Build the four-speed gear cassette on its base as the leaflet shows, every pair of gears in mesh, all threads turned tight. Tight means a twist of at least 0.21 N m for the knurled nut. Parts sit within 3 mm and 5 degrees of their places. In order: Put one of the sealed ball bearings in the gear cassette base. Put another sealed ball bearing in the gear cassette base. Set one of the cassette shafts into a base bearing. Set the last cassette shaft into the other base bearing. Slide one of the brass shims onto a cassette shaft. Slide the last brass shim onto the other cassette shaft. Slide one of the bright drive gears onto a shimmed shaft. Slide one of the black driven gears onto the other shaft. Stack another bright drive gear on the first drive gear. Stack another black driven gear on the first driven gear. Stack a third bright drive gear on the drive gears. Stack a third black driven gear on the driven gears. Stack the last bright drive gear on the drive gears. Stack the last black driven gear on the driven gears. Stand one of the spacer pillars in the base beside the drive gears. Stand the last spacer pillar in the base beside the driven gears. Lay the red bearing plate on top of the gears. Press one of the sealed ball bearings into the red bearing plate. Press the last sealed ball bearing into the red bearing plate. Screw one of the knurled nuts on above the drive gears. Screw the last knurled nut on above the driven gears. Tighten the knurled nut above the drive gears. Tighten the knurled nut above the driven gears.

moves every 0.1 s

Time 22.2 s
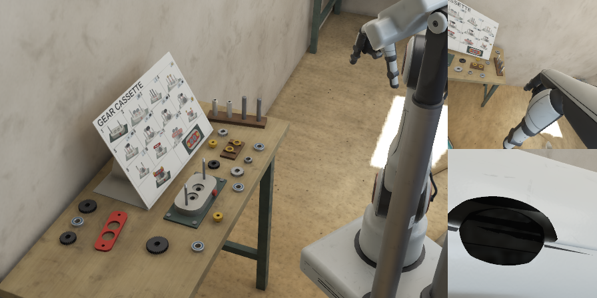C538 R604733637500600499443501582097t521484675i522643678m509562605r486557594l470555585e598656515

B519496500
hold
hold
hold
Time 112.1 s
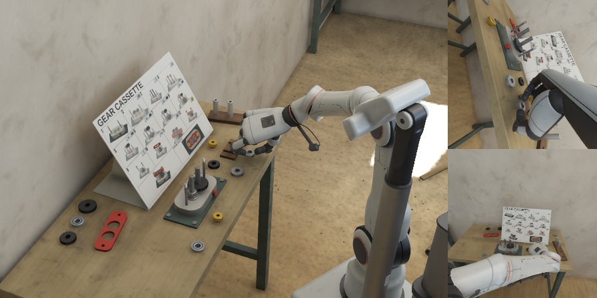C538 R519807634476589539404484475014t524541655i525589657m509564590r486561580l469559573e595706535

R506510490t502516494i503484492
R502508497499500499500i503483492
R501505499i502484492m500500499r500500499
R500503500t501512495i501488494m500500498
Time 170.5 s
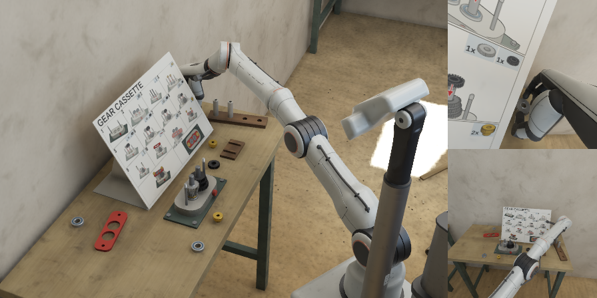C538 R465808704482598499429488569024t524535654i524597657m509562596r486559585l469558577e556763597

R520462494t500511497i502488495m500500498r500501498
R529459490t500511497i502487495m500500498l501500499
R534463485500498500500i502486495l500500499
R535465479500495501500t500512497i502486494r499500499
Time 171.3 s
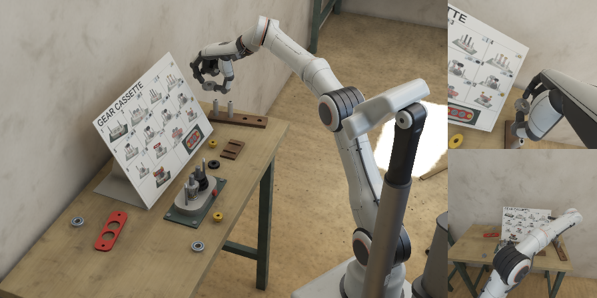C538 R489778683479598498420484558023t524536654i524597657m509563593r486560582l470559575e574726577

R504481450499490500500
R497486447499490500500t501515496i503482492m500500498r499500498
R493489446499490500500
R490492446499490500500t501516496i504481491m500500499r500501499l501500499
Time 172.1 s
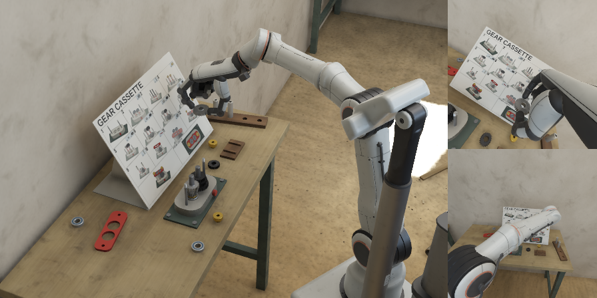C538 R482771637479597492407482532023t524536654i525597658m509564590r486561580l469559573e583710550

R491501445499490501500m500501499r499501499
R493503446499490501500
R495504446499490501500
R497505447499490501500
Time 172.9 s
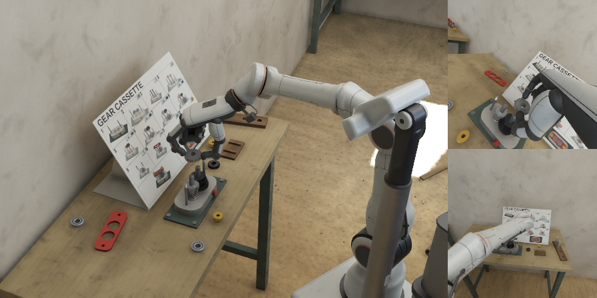C538 R478778590480597487402480505024t524536654i525597658m509564589r485561580l469559573e594706530

R497511463499493501500
R498511478499495500500
R499510490499497500500
R500506498
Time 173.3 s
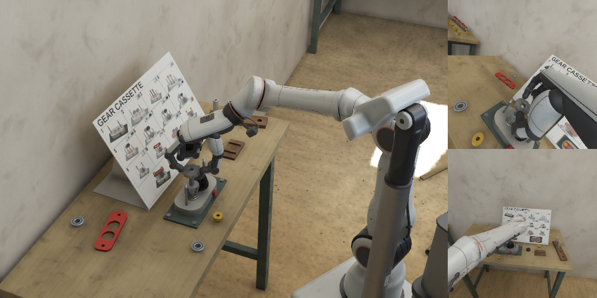C538 R477782581480597485402480499024t524536654i525597658m509564589r485561580l469559573e596705527

hold
hold
hold
hold
R500501501498500501500i503480490r500500499l500500499
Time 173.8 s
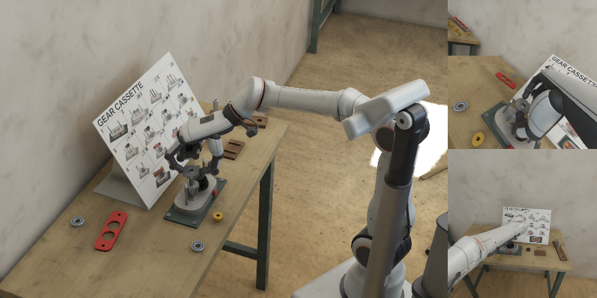C538 R477783581480597485402480499024t524536654i525597658m509564589r485561580l469559573e596705528

R500504502497500501500
R501507502497500501500
R502508501
R502514500
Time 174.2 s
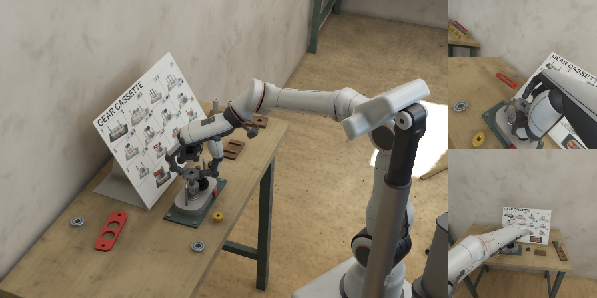C538 R477785582479596481402478500024t524536654i525597658m509564589r486561579l468559572e594706529

R501519499
R501516499
R501508500
R501502500
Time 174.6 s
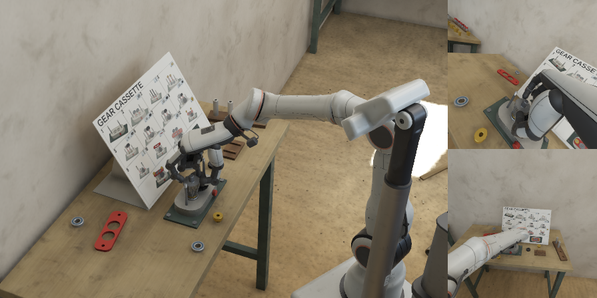C538 R477792582479596481402478500024t524536654i525597658m509564589r486561579l468559572e593706531

hold
hold
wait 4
R501499500t500508498i501489495
R501498500t499500500i500499500
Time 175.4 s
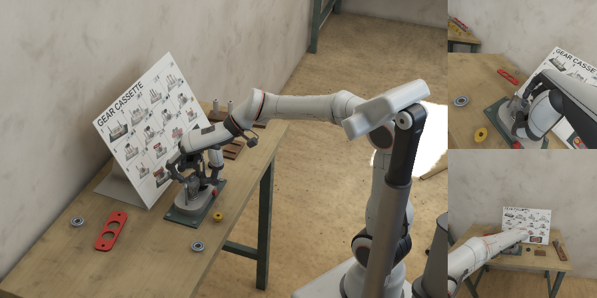C538 R477792582479596481402478500024t524536654i524597658m509564589r486561579l468559572e593706531

R501497500t500499500i500501500
R501496500t500498500i500502500
R501492500t500498500i500503500
R501487500t500497502i500503500
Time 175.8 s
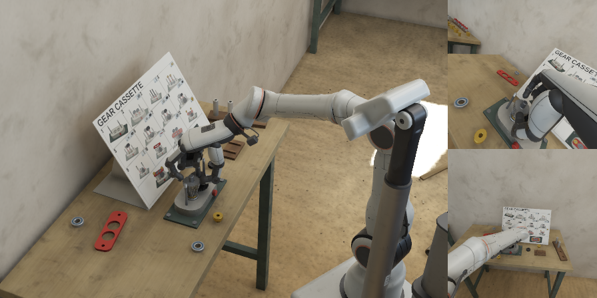C538 R477790582479596481402478500028t524533654i524600658m509564589r486561579l468559572e594706530

R502485504t499497503i499504502m500499503r500499502l500499502
R504487510501501499500i499502501m500498509r500498506l501498505
R508493522501503499500m500497511r500495507l501498508
R512500533500505499500m500499510r500498508
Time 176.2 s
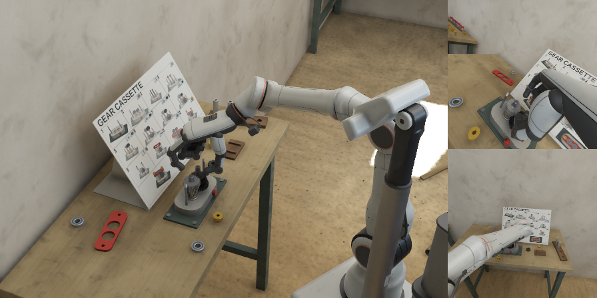C538 R479786589479596483402479503031t523530657i523603659m509561600r486557586l469557579e594706530

R515507541500505498500m500500506
R515511544501506498500m500500504r500501505l501500502
R515515545502506498500r500500503l501500502
R515519543502506498500r500500503l500500502
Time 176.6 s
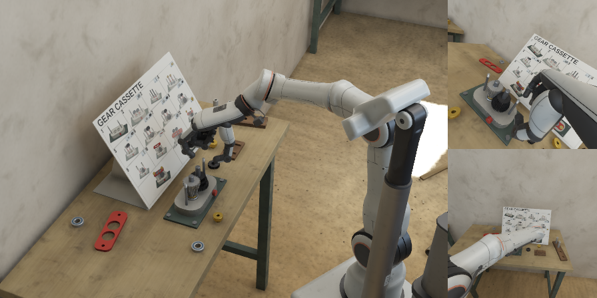C538 R486792608480597485402482511030t523530657i523603659m509561605r486557592l469556582e590707537

R515523541502506498500l500500502
R514526539502506499500
R510529530502506499500l501499501
R508530521502505498500l501499501
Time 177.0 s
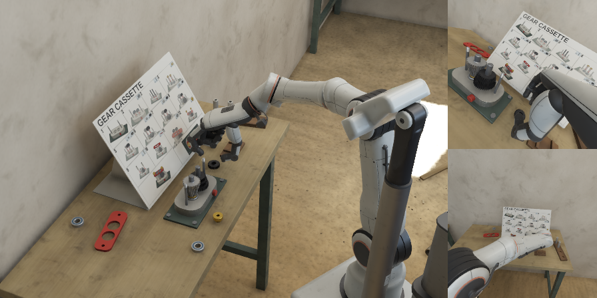C538 R491802622481597488403483518030t523530657i523603659m509561605r486557593l469556584e586709546

R504524511501504499500
R502515503
R501507499
hold
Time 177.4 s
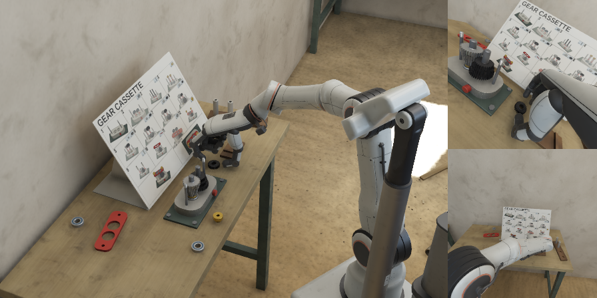C538 R492810625481598489404484521030t523530657i523603659m509561605r486557593l470555584e584710549

hold
hold
hold
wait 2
R501502499t501505497i501495497
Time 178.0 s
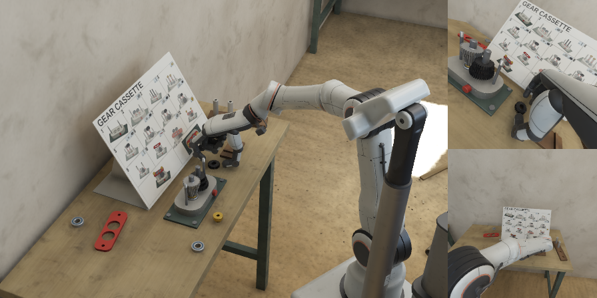C538 R492810625482598489404484521030t523531657i523603659m509561605r486557593l470555584e584710549

R501505499501500499500
R501507499
R501506499i500498500
R501503499t500501500
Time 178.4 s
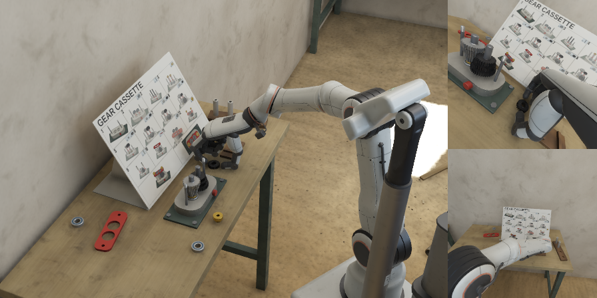C538 R492813625483598490403485521023t524535654i524597656m509561605r486557593l470555584e584710550

Ri499500500
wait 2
Rt500505500i500495500
R500501500
Ri500495500
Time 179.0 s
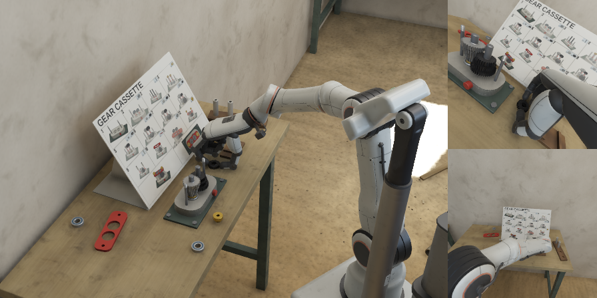C538 R492813625483598490403485521017t524540654i524594656m509561605r486557593l470555584e584710550

Rt500497501i500500501
R501501499t500501500i501497499m500500499r500500499l500500499
R501501499m500500497r500500497l500500498
Rt500503500i500495499m500500497l500501497
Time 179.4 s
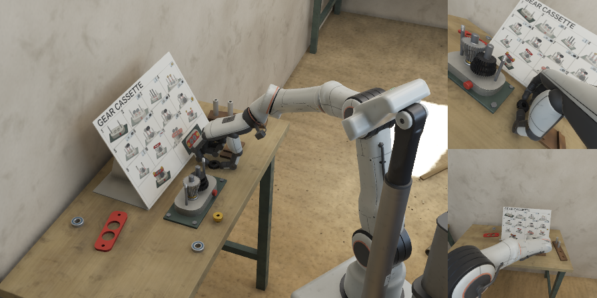C538 R492813625483598490403485521016t524540654i525593656m509561604r486557592l470556583e584710550

Ri500496499m500500497r500500497
hold
R501500500
R501499499t501503499i501496498m500501499r500501499l501500499
